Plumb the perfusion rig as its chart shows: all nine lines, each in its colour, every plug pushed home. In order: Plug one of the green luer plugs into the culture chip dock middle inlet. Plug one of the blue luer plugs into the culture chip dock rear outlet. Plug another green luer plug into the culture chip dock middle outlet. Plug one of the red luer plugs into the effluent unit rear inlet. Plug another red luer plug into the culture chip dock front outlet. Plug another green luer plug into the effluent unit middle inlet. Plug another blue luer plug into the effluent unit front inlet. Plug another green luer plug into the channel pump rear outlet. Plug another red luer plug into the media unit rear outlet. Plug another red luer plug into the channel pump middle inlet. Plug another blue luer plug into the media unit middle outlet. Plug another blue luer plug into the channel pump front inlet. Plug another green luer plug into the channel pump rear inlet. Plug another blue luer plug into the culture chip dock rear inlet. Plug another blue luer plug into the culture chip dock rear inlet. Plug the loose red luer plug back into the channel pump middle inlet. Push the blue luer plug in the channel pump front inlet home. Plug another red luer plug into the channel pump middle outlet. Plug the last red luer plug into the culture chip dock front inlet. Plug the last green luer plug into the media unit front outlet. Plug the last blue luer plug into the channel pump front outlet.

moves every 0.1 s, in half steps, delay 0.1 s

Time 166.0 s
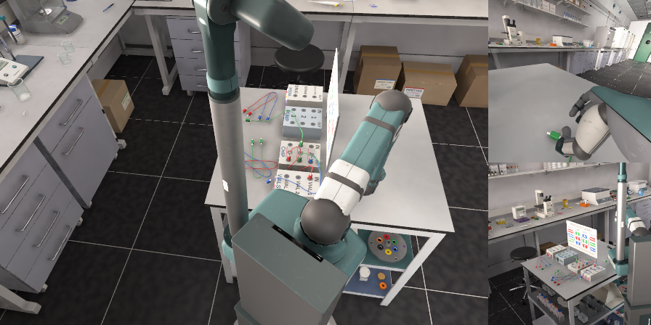C549 R611777468486580558596498527013t517527606i517567608m506543574e588648423

R501528496503504503500
hold
hold
R501500499500500500500
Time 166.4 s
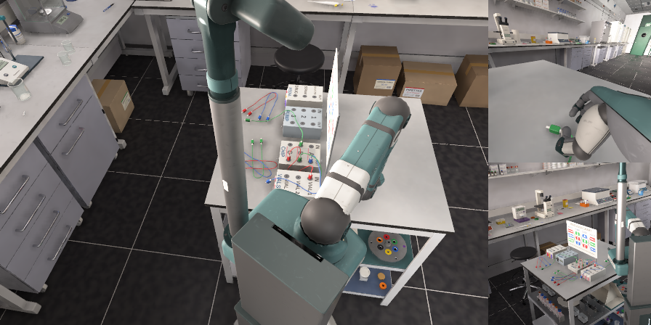C549 R611782468485579560597500524013t517527606i517567608m506543574e590654424

hold
R500500500
R498506507501500501500
R496514513506502503500
R493524521508502503500
R491528523510502502500
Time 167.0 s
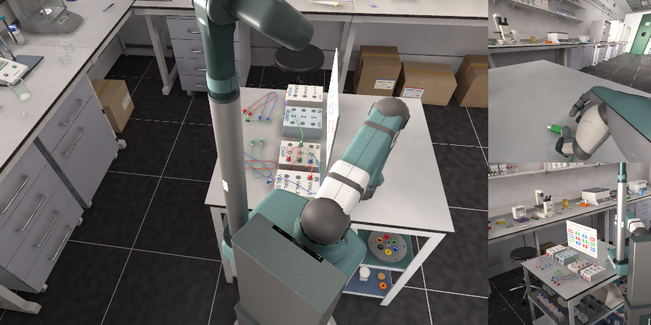C549 R611783469485578561597501523013t517527606i517567608m506543574e589656425

R494528520507500502500
R496524513
R498518507
R499514504
